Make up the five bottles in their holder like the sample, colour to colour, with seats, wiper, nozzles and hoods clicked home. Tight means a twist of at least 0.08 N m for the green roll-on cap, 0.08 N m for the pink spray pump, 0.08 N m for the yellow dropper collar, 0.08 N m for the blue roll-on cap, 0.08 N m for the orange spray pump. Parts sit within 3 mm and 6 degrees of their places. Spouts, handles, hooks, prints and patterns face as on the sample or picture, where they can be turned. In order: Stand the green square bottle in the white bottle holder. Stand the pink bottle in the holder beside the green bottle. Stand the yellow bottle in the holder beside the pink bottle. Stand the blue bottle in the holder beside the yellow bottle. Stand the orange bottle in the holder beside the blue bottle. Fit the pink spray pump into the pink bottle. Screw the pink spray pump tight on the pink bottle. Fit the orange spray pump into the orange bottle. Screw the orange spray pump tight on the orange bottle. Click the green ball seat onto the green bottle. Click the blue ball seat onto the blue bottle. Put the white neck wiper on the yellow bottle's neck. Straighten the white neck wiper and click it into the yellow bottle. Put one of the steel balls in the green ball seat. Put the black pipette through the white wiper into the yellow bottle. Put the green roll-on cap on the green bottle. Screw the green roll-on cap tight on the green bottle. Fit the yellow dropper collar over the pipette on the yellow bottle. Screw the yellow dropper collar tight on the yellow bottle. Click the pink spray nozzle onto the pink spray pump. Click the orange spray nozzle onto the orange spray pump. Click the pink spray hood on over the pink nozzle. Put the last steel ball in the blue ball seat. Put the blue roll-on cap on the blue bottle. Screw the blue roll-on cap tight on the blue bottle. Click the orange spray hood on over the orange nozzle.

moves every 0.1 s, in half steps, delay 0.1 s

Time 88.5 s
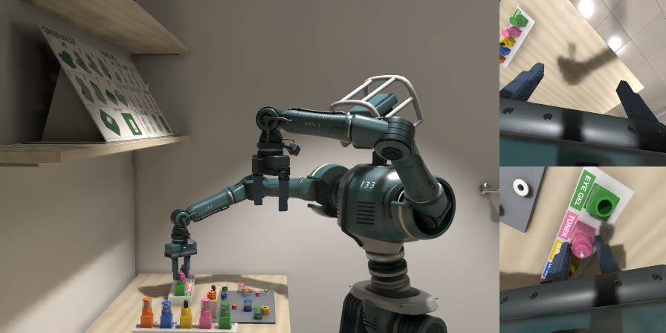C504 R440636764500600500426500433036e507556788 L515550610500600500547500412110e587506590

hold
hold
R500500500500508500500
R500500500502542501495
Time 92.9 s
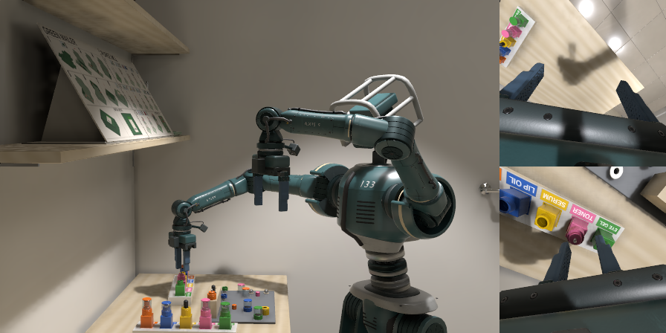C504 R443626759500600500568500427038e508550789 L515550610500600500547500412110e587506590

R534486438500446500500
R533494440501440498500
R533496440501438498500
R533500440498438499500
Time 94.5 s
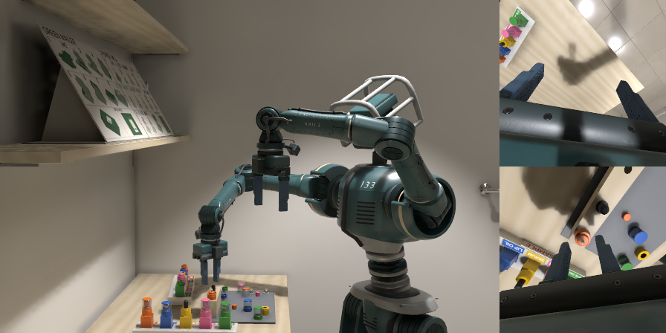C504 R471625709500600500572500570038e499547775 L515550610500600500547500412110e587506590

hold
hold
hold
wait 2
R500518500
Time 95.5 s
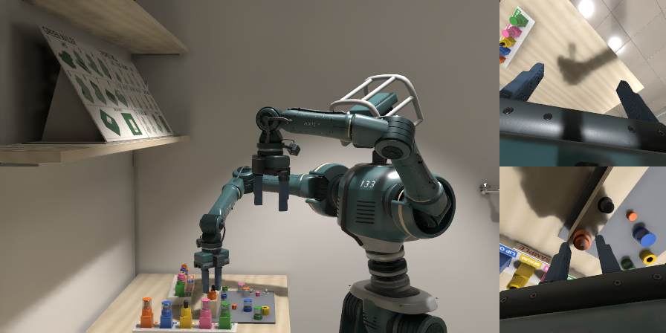C504 R472632708500600500572500570038e498549772 L515550610500600500547500412110e587506590

R501518498500500500462
R500510500
hold
hold
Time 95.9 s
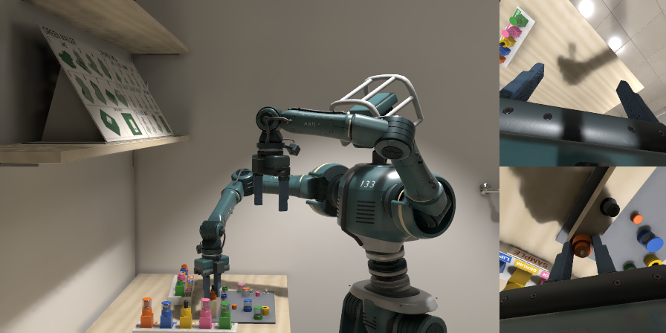C504 R472637708500600500572500570028e497550771 L515550610500600500547500412110e587506590

R500496500
R500472500
R499442502
R497416507
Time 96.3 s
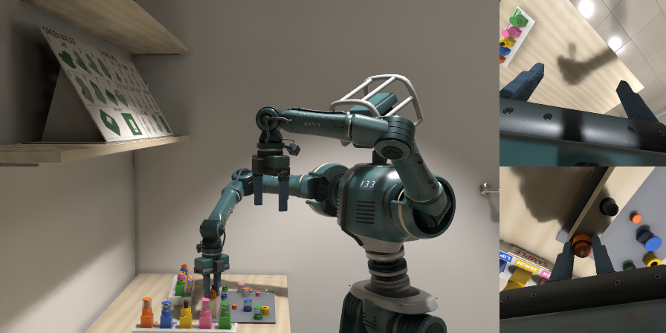C504 R472634708500600500572500570027e498550772 L515550610500600500547500412110e587506590

R494408517500498500500e518468530
R482432549500486500500e528476545
R474464580501472498500
R472486586501454498500
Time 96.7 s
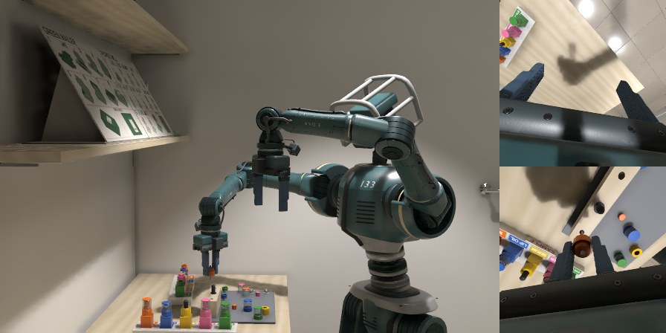C504 R470617713499600500569500573027e502544779 L515550610500600500547500412110e587506590

R477496573501440498500
R479500562500436500500
R478500558500434500500
R481500557502434501500
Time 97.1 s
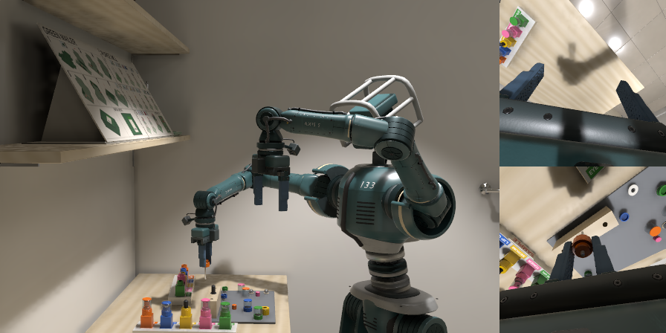C504 R465615729500600499535500594027e509546789 L515550610500600500547500412110e587506590

R481500557502434501500
R481502555501434498500
R481500557501434498500
R483500558500434500500
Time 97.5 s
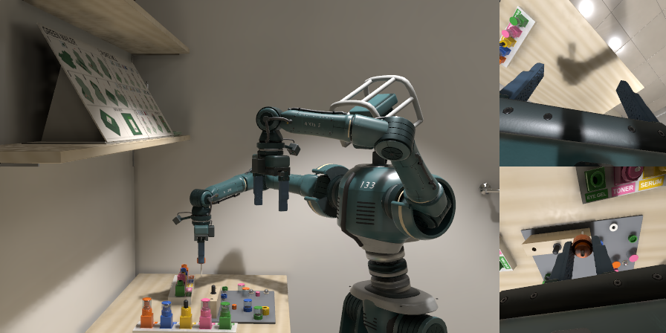C504 R460615742500600500486500599027e513549794 L515550610500600500547500412110e587506590

R483500558500436500500
R481500557500434500500
R481500555500434500500e514498509
R481500555501434498500
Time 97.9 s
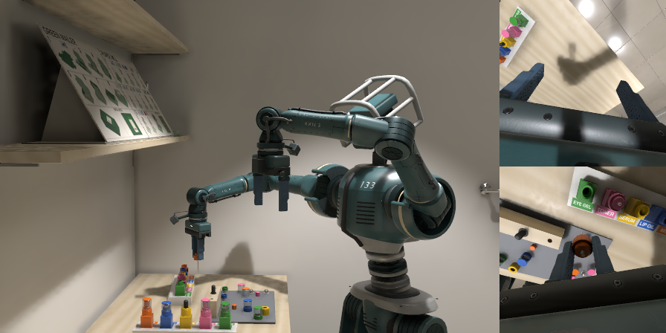C504 R456615754500600500441500580027e517550798 L515550610500600500547500412110e587506590

R481498557501434498500
R481500557500434500500
R481500555500434500500
R481500557500434500500
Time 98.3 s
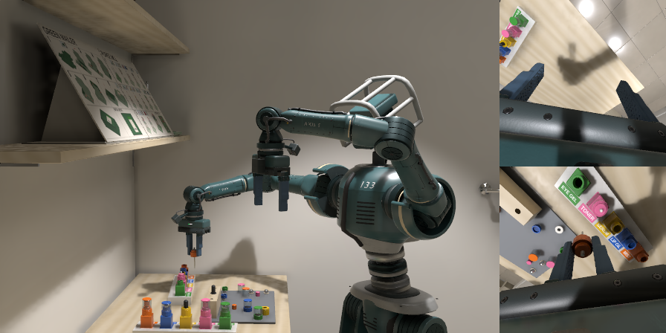C504 R452615767500600500410500543027e519551800 L515550610500600500547500412110e587506590

R481500557501434498500
R481500557501434498500
R481498555500434500500
R483498558500434500500
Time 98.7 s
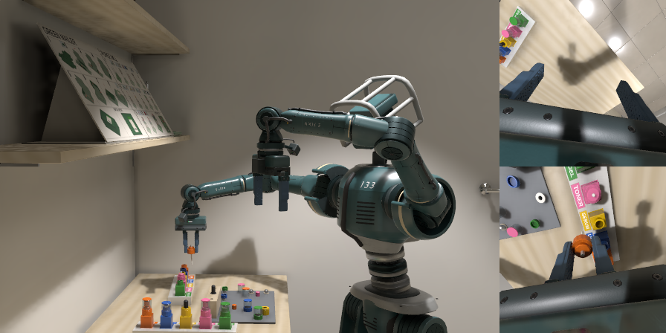C504 R448615779500600500400500495027e519551800 L515550610500600500547500412110e587506590

R483500558500434500500
R480500559500434500500
R479500562501436498500
R476502568503446499500
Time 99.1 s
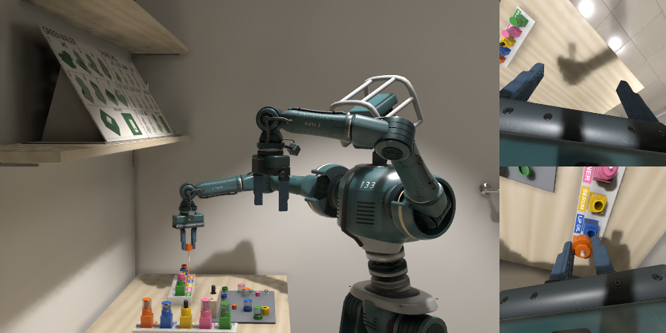C504 R443615792500600499414500448027e518551799 L515550610500600500547500412110e587506590

R476508568502460501500e474496473
R482516553500478500500e470500472
R487520534500492500500
R494516515502498501500
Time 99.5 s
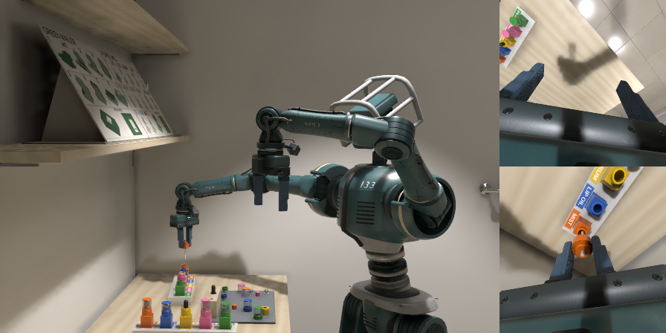C504 R439617805500600500434500425027e512551793 L515550610500600500547500412110e587506590

hold
hold
hold
R499504504
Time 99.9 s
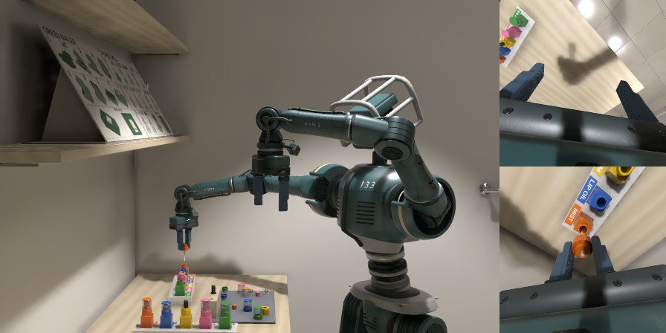C504 R438619807500600500434500425027e511552792 L515550610500600500547500412110e587506590

R496510505
R497514503
R500518500
R500522500
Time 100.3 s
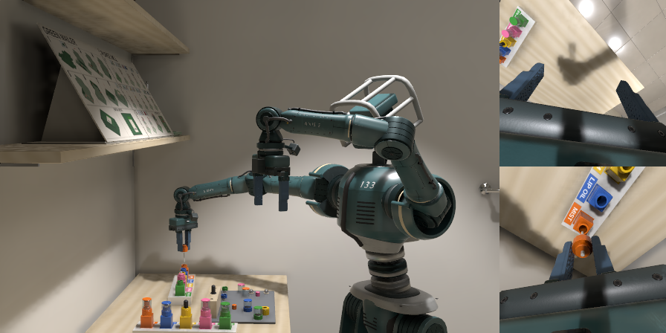C504 R437621808500600500434500425027e510553791 L515550610500600500547500412110e587506590

R500524500
R500522500
R500520500
R500516500
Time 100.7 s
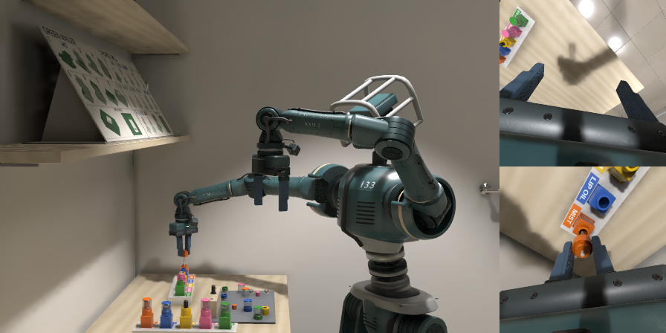C504 R437626808500600500434500425027e509555790 L515550610500600500547500412110e587506590

R500510500
hold
hold
hold
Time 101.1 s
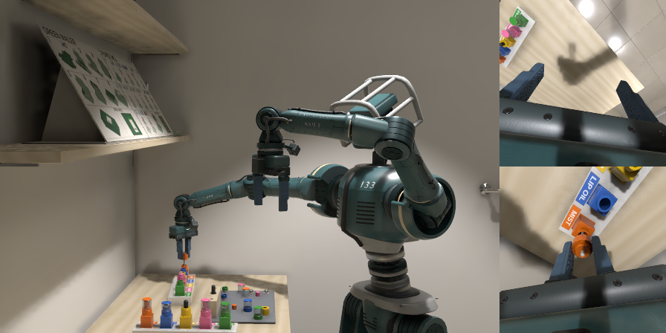C504 R437628808500600500434500425027e508556789 L515550610500600500547500412110e587506590

R503504499504498506500
R503510497510498512500
R503516499513500516500
R501518498511500515500
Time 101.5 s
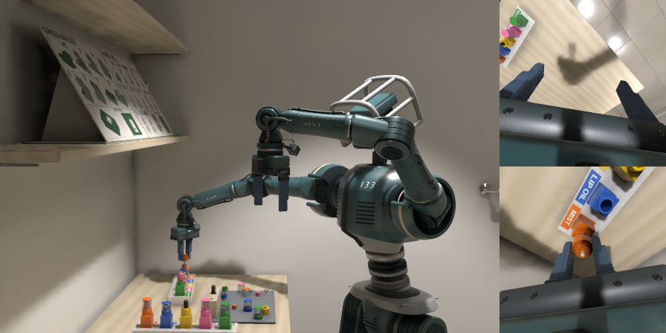C504 R438630807494600505435500424027e512555793 L515550610500600500547500412110e587506590

R500516500507500509500
R498512499
R500510500
R500508500
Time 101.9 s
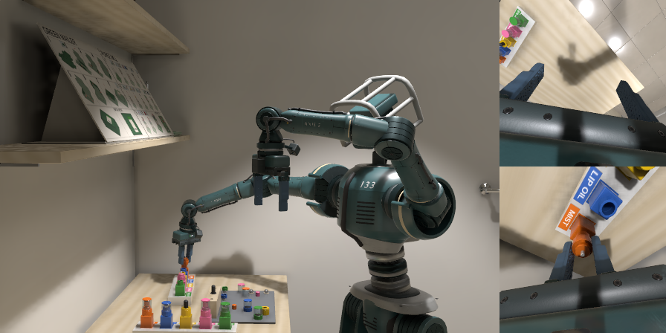C504 R438633807488599510435500424027e516555797 L515550610500600500547500412110e587506590

R497504503
R495502502
R495502502
R496502505499500497500
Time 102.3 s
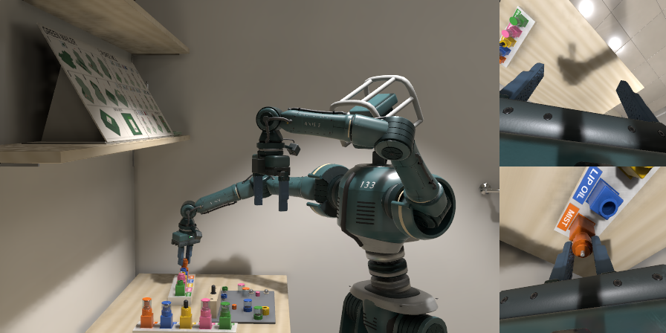C504 R437634807488599510435500424027e515555796 L515550610500600500547500412110e587506590

R498502506495500492500
R499504504492500488500
R499504502492500488500
R503502499491500490500
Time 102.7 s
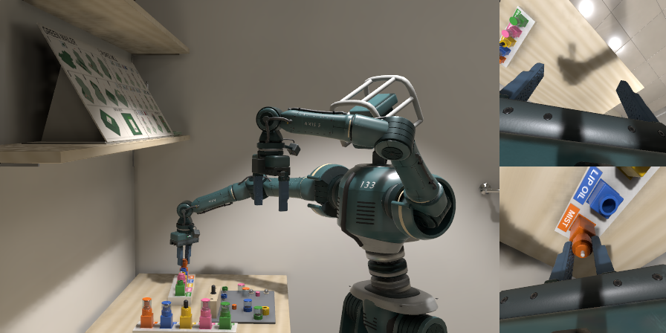C504 R437634808495600504435500424027e511557792 L515550610500600500547500412110e587506590

R503502497492500493500
R503502497
R501502498499500497500
hold
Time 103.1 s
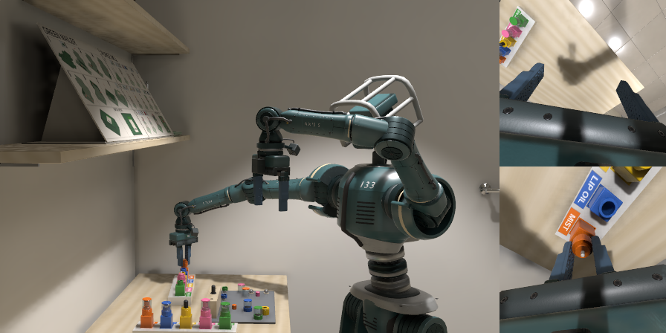C504 R437635807499600500435499424027e507559788 L515550610500600500547500412110e587506590

hold
hold
R502500501502544501505
R502502501502588501500
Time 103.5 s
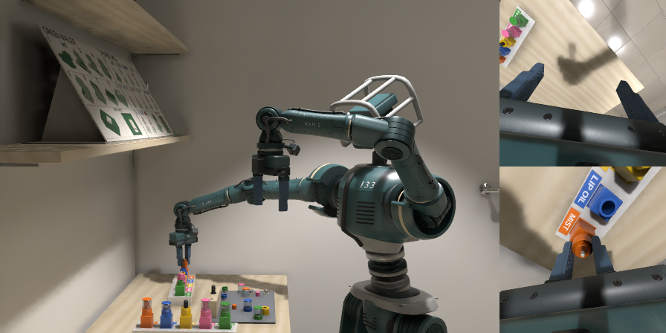C504 R437635808500600500432499427027e507560787 L515550610500600500547500412110e587506590

R502502501500604500500
R502502501500604500500
R501502498502606501500e497494497
R501504498501606503500
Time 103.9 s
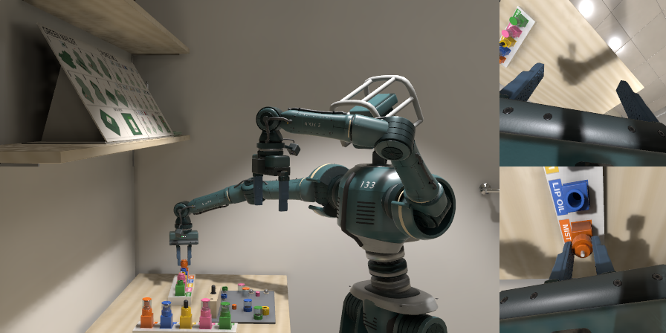C504 R437635808500600500400500495028e507560787 L515550610500600500547500412110e587506590

R500504500501606503500
R500504500499604502500
R500504500499604502500
R500504500501604503500
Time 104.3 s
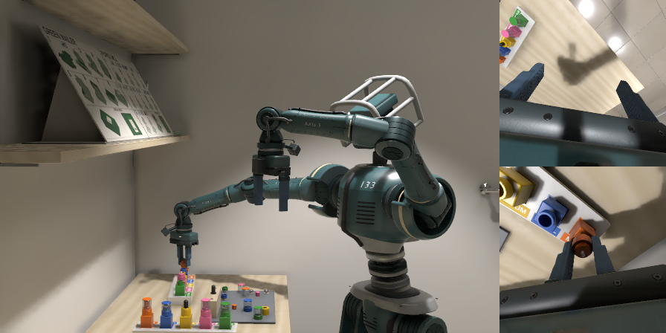C504 R438635808500600500426500567028e507559787 L515550610500600500547500412110e587506590

R498504499501606503500
R498504499501604503500
R498504499501604503500
R497504501501606503500
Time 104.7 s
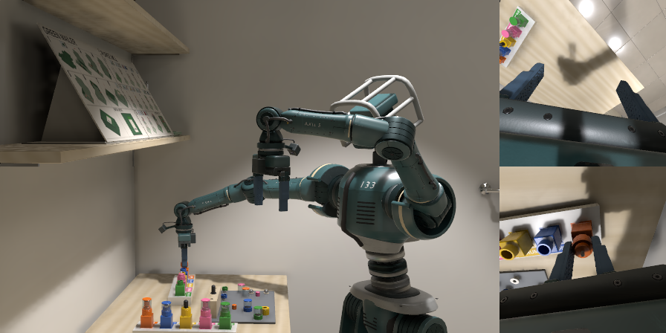C504 R438635807500600500496500600028e507559787 L515550610500600500547500412110e587506590

R497504501501606503500
R497504501502606501500
R497504501504604501500
R497504501503604503500
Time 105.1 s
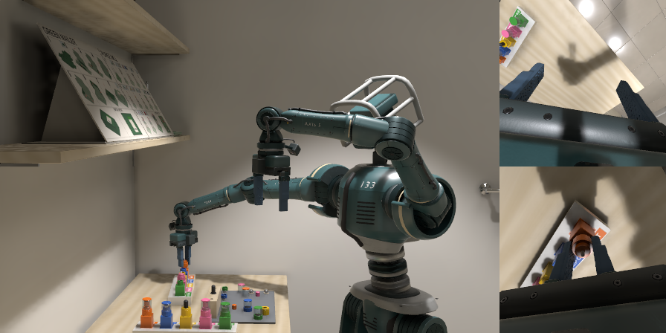C504 R438635807501600499569500573028e506559786 L515550610500600500547500412110e587506590

R499504502501604503500
R499504502501606503500
R497504501502604501500
R497504501502604501500
